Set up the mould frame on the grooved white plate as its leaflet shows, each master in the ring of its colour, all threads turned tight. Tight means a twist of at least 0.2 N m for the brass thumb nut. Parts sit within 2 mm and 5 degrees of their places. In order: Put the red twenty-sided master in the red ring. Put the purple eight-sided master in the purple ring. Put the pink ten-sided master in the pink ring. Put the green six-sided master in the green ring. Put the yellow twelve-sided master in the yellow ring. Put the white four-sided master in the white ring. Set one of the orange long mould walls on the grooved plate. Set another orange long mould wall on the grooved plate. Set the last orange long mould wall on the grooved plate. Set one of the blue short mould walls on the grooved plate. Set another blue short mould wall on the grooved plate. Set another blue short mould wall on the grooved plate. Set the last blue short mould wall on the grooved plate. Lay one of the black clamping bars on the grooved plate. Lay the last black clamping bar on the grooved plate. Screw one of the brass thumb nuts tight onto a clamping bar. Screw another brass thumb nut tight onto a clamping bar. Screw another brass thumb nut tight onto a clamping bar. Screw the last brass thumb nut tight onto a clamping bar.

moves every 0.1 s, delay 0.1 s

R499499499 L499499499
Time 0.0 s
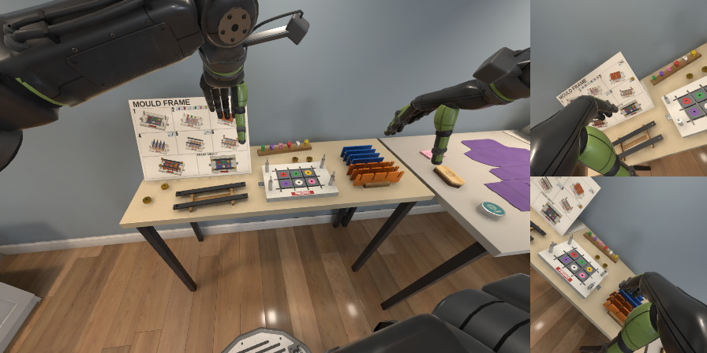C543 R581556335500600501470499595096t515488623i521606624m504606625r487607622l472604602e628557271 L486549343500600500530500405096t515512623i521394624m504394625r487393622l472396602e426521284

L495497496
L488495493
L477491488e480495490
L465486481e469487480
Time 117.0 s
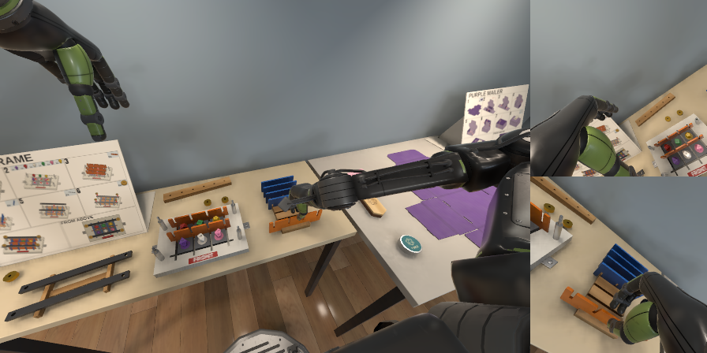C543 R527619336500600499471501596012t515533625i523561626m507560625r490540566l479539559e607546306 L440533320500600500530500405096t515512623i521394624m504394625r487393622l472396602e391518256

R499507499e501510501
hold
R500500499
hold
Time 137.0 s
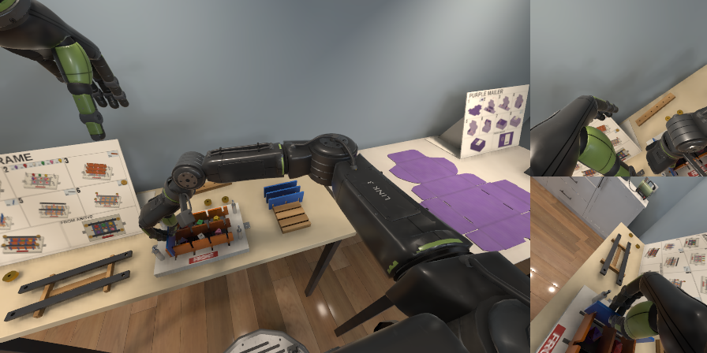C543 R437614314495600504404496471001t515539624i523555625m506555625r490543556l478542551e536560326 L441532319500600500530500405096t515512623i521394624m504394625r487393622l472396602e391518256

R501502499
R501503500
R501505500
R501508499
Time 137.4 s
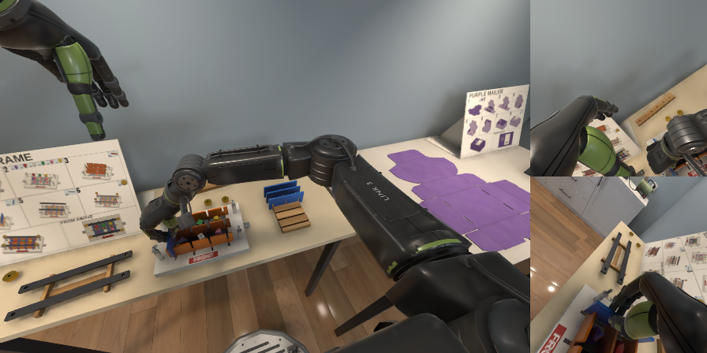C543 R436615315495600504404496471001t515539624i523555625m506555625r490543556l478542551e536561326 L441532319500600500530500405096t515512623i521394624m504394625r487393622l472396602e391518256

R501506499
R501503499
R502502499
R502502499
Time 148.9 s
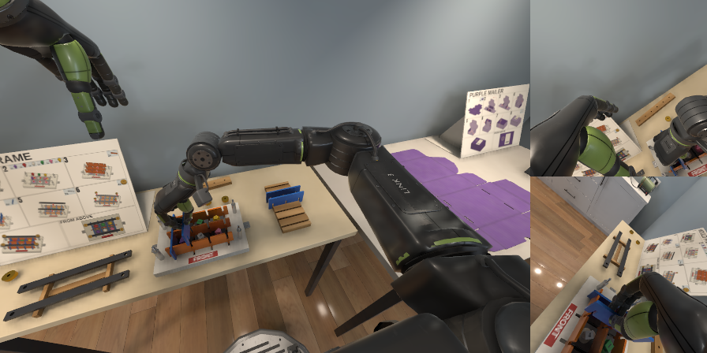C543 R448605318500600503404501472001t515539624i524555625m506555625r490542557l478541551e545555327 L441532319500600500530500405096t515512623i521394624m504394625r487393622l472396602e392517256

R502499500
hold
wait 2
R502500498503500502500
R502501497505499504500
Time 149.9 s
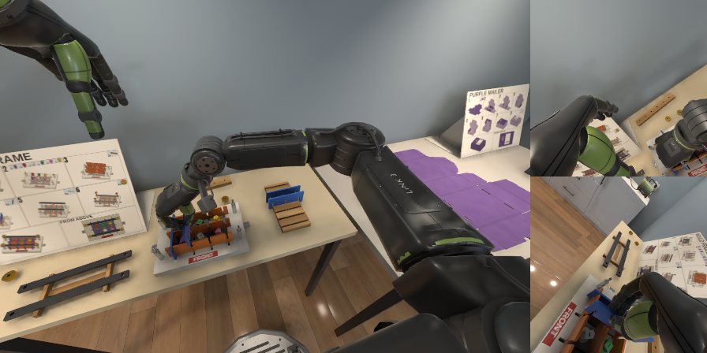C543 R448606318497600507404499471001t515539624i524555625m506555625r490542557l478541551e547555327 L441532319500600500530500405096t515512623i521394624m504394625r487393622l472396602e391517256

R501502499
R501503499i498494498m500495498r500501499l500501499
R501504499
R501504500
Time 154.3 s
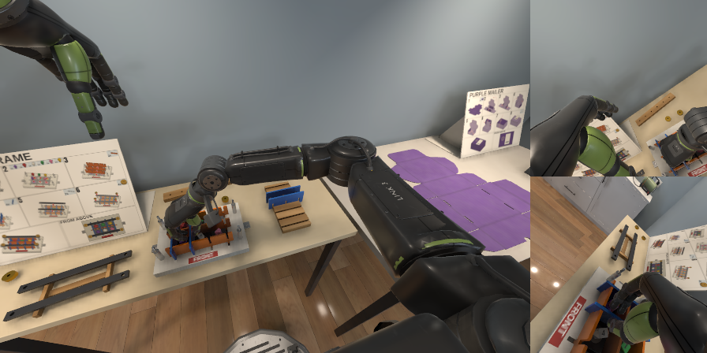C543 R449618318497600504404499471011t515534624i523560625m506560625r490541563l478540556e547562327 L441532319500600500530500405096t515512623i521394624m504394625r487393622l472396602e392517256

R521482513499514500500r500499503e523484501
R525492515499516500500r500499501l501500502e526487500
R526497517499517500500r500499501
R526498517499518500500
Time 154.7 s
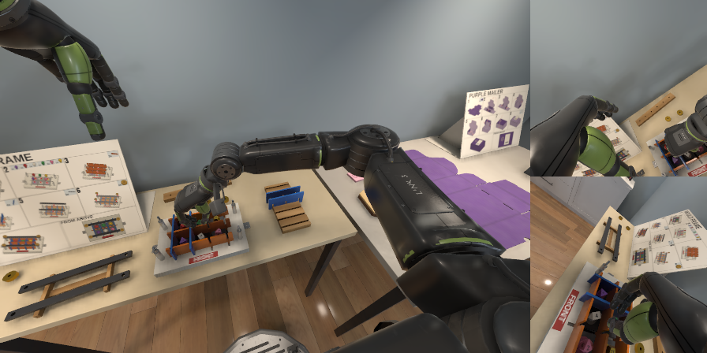C543 R457611324498600504400498490011t515534624i523560625m506560625r490540566l478540558e557556328 L441532319500600500530500405096t515512623i521394624m504394625r487393622l472396602e391518256

R526498517499518500500
R525498516499518500500
R525498516499518500500
R526497517500517500500
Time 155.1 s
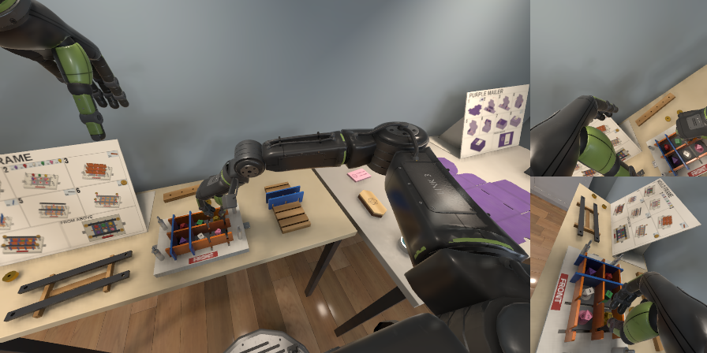C543 R468610331499600503402498518011t515534624i523560625m506560625r490540566l479539559e568554326 L441532319500600500530500405096t515512623i521394624m504394625r487393622l472396602e391518256

R526497517500517500500
R525497516499518500500e520495494
R525498516499518500500
R525498516499518499500
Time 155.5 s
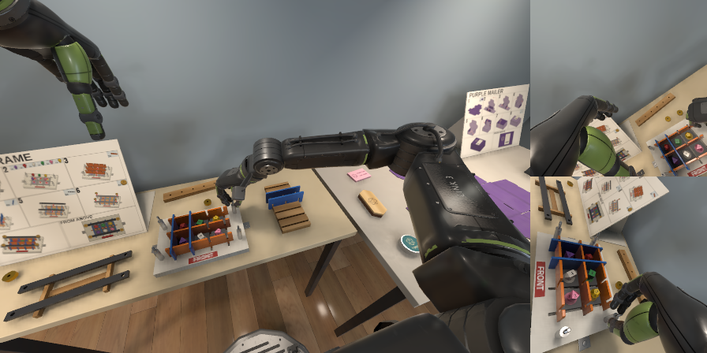C543 R479609339498600502410498544011t515534624i523560625m506560625r490540566l479539559e577553324 L441532319500600500530500405096t515512623i521394624m504394625r487393622l472396602e391517256

R525496517500518500500
R525497517500517500500
R525498517499517499500
R525498517499518499500
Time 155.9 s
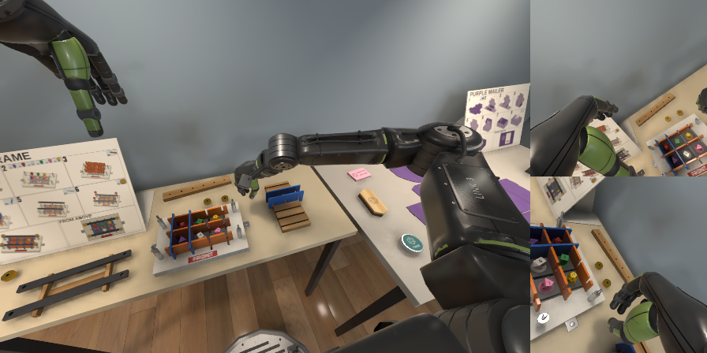C543 R490608347499600501425498567011t515534624i523560625m506560625r490540566l479539559e585552321 L441531319500600500530500405096t515512623i521394624m504394625r487393622l472396602e391517256

R525497517500518500500
R525497516500517500500e509495495
R525497516500517499500e507495496
R525498517500518499500
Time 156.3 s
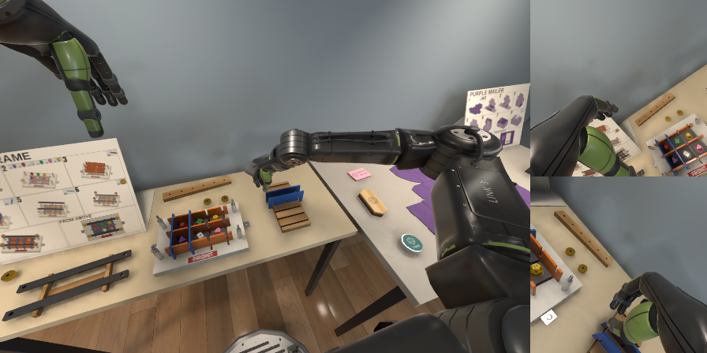C543 R501607355499600500446500584011t515534624i523560625m506560625r490540566l479539559e590552318 L441532319500600500530500405096t515512623i521394624m504394625r487393622l472396602e391517256

R523506515500517499500
R520511513500514500500
R512515507500509500500
R505515502
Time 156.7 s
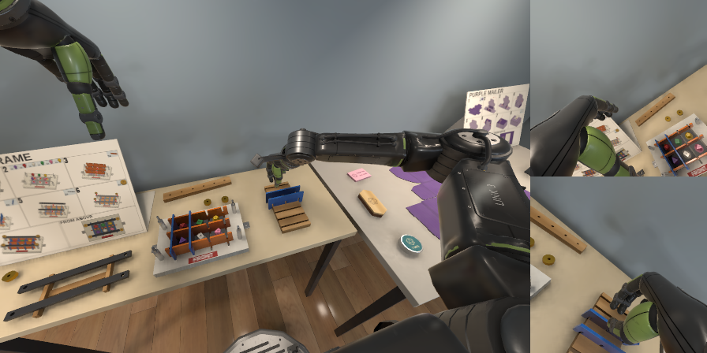C543 R511610362499600499468500595011t515534624i523560625m506560625r490540566l479539559e593554317 L441532319500600500530500405096t515512623i521394624m504394625r487393622l472396602e391517256

R501508499
R500502498
hold
hold
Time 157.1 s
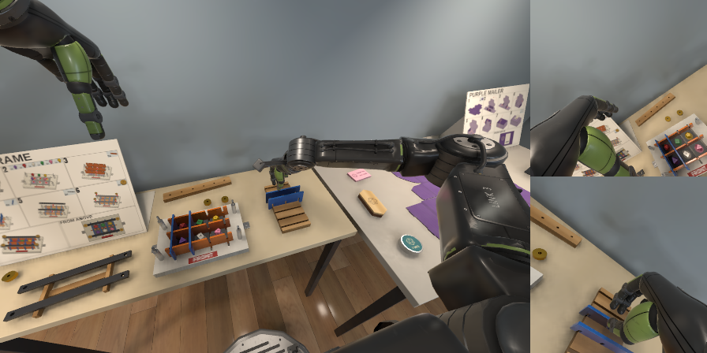C543 R512615363499600500472500596011t515534624i523560625m506560625r490540566l479539559e593556317 L441532319500600500530500405096t515512623i521394624m504394625r487393622l472396602e391517256

hold
hold
R499499499
hold
R499499499
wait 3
R500503498
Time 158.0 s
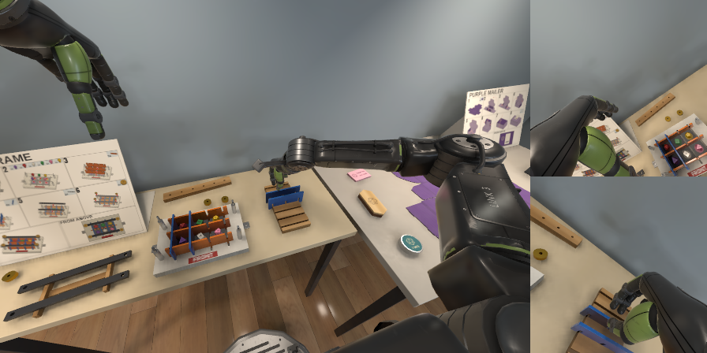C543 R512615363499600500471500596011t515534624i523560625m506560625r490540566l479539559e593556317 L441532319500600500530500405096t515512623i521394624m504394625r487393622l472396602e391517256

R500509498
R500512499
R500512499
R500509499
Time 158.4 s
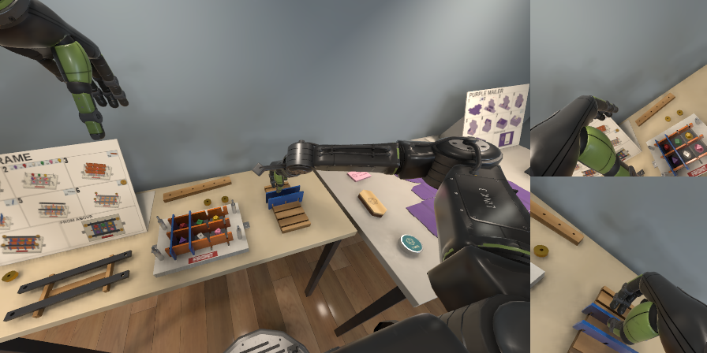C543 R512618362500600500471500596011t515534624i523560625m506560625r490540566l479539559e592557317 L441532319500600500530500405096t515512623i521394624m504394625r487393622l472396602e391517256

R500507499
hold
hold
hold
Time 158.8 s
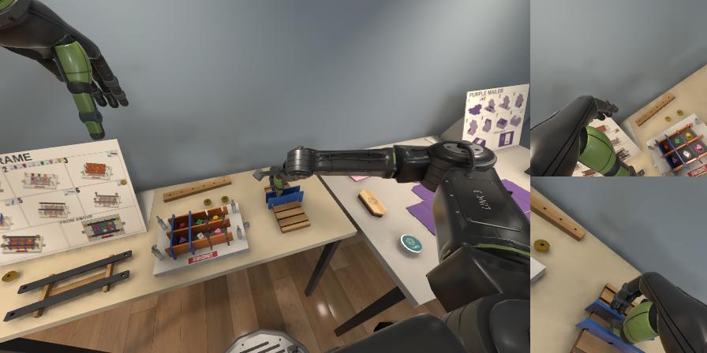C543 R512622362500600499471500596011t515534624i523560625m506560625r490540566l479539559e592559317 L441532319500600500530500405096t515512623i521394624m504394625r487393622l472396602e391517256

R499499499t500504500i500496500m500495500
R500500499
R500500499t500504500i500496500m500495500
Rt500504500i500496500m500495500
Rt500499500i500496500m500499500
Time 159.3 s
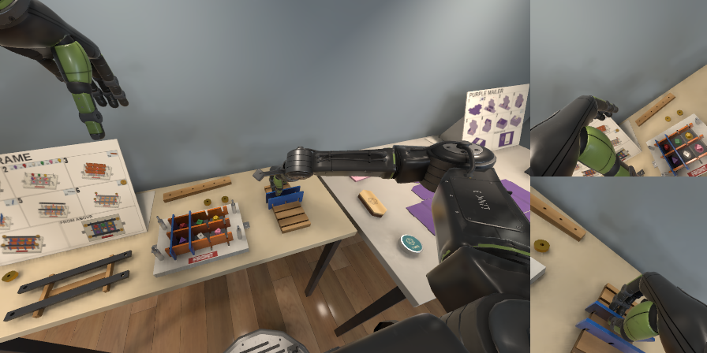C543 R512622362499600500471500596004t515537624i523556625m506556626r490540566l479539559e592559317 L441532319500600500530500405096t515512623i521394624m504394625r487393622l472396602e391517256

hold
Rt500506498i500499499m500497498r500500499
Rt501512497i499499499m500495498r500500497l500500498
Rt501514495i499497498m500494497
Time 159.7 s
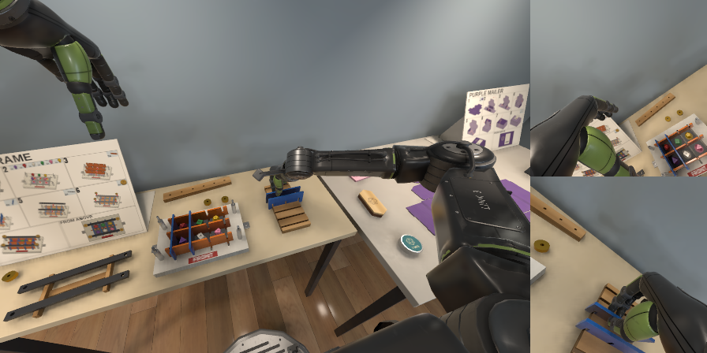C543 R512622362499600500471500596003t515536625i524554625m506554625r490540566l479539559e592559317 L441532319500600500530500405096t515512623i521394624m504394625r487393622l472396602e391517256

R500498499t501512496r500500497l501500497
R500495499i499495498m499493497r500500497e498495501
R500489499r500500497l501501498
R499479498500499500500r500500497l500500498
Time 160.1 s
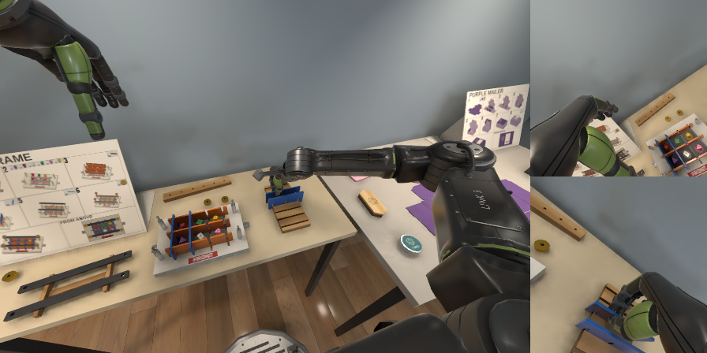C543 R512622362500600500471500596001t515539624i523554625m507554625r490540562l479540556e592559317 L441532319500600500530500405096t515512623i521394624m504394625r487393622l472396602e391517256

R497471497500497500500
R489470491501491500500r500501497l500500498
R482476485500485500500
R478481483500482500500r500501498l500501498
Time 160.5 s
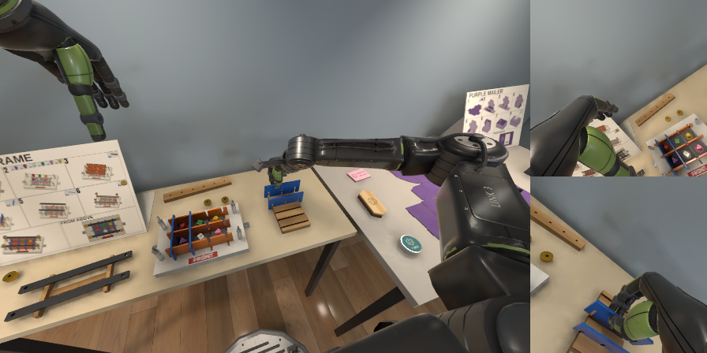C543 R510612361499600500465500594001t515539624i523555625m506554626r490540559l479540554e593555317 L441533319500600500530500405096t515512623i521394624m504394625r487393622l472396602e391518256

R478484483500481500500
R478486482500481500500e494492503
R478486482500481500500r500501499l500501499e491491504
R478487482500481500500e491492504
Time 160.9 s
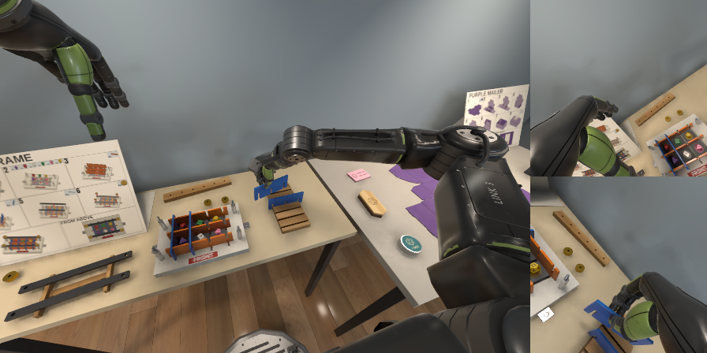C543 R500605353500600500440500580001t515539624i523555625m506554626r490541557l478541552e590551318 L441532319500600500530500405096t515512623i521394624m504394625r487393622l472396602e391518256

R478488482500481500500
R479489482500482500500r499501499
R478488482501482500500
R478490482501481500500
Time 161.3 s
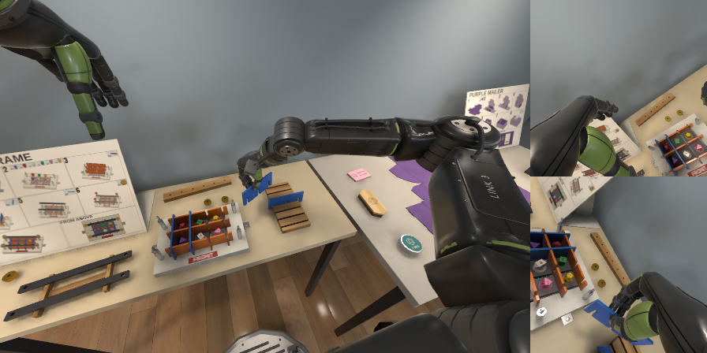C543 R491599346500600500420500560001t515539624i523555625m506554626r490542556l478542551e586548320 L441532319500600500530500405096t515512623i521394624m504394625r487393622l472396602e391517256

R479491482500481500500
R479492482500481500500
R478493483500481500500
R478494482500481500500
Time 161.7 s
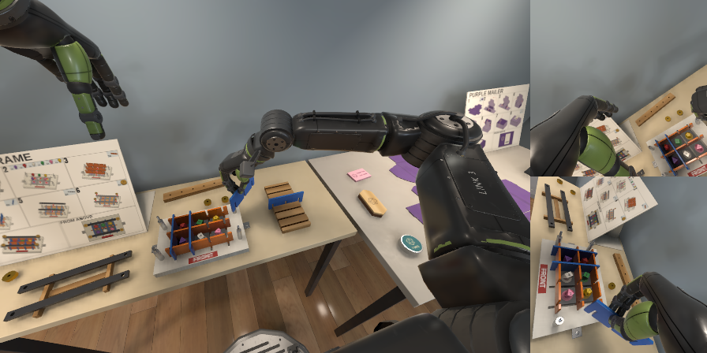C543 R481596338500600502406500534001t515539624i523555625m506554626r490542556l478542551e579547323 L441532319500600500530500405096t515512623i521394624m504394625r487393622l472396602e391517256

R479495482500481500500
R479496482500482500500e478501506
R479496482500482500500e478499505
R479496482500481500500
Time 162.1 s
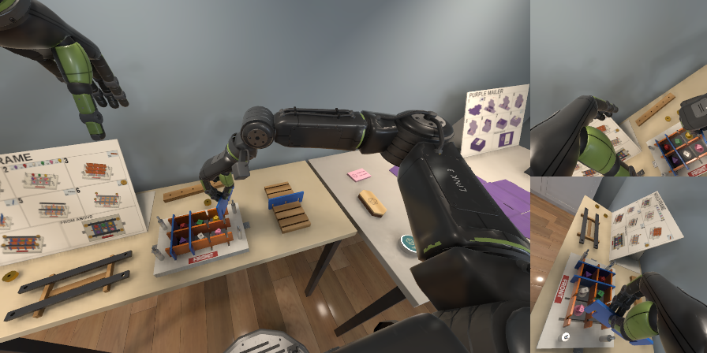C543 R471594330501600502400500505001t515539624i523555625m506554626r490542556l478542551e570549325 L441533319500600500530500405096t515512623i521394624m504394625r487393622l472396602e391518256

R479500482500481500500
R481513484501484501500
R486527487501487500500
R493528493500493500500
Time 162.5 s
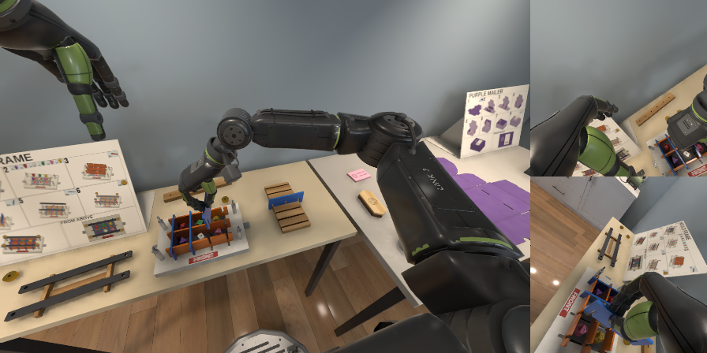C543 R462596323500600503402501478001t515539624i523555625m506554626r490542556l478542551e560551327 L441532319500600500530500405096t515512623i521394624m504394625r487393622l472396602e391518256

R498521497
R501510499
hold
hold
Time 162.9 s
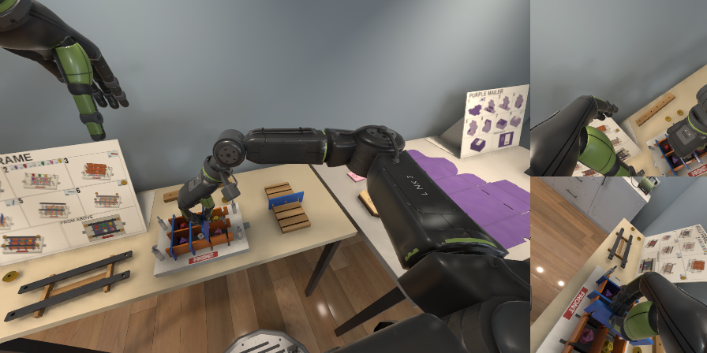C543 R460606321500600502404501472001t515539624i523555625m506554626r490542556l478542551e557557327 L441532319500600500530500405096t515512623i521394624m504394625r487393622l472396602e391518256

hold
hold
R501499500500499500500
R501499499501499501500
R501500498502497504500
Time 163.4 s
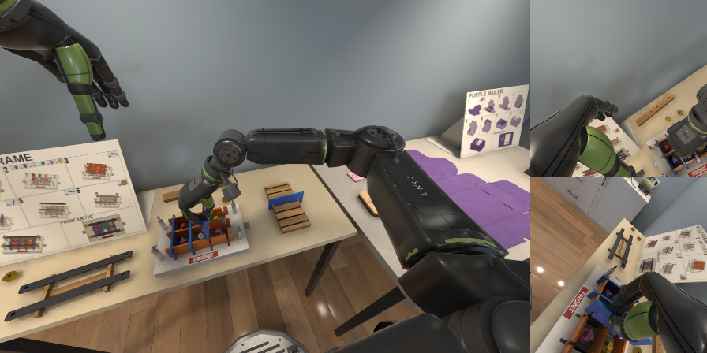C543 R460606322500600503404501471001t515539624i523555625m506554626r490542556l478542551e558557327 L441532319500600500530500405096t515512623i521394624m504394625r487393622l472396602e391518256

R502501498503495506500t501510497m499493496r500501500
R502501499
R501501499501499502500
hold
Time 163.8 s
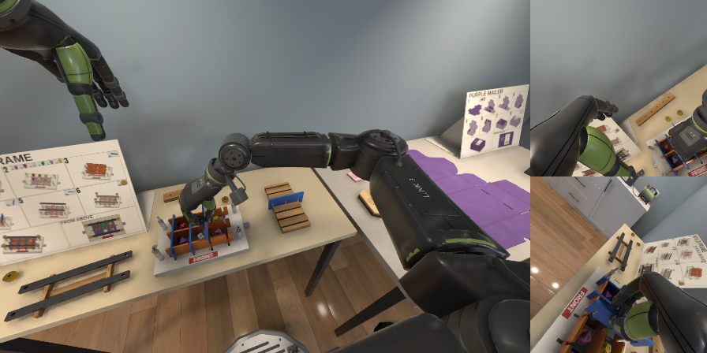C543 R460606321494600505406496467001t515538624i523555625m506553625r490543556l478542551e560559327 L441532319500600500530500405096t515512623i521394624m504394625r487393622l472396602e391518256

R501501499
R501502499
R501503499
R501504499
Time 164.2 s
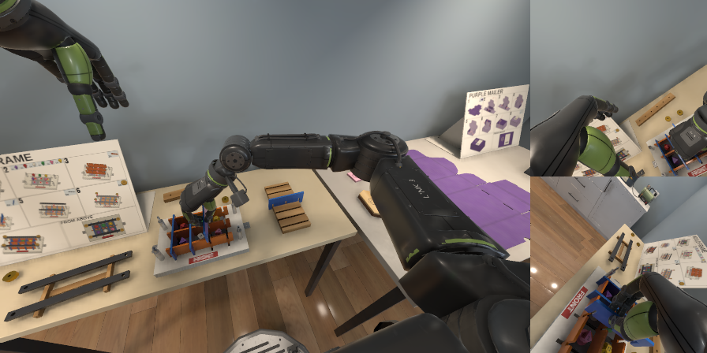C543 R460607321493600506406495467001t515538624i523555625m505553625r490543556l478542551e560560327 L441532319500600500530500405096t515512623i521394624m504394625r487393622l472396602e391518256

R501505499
R501508499
R501510500e499502500
R500509500
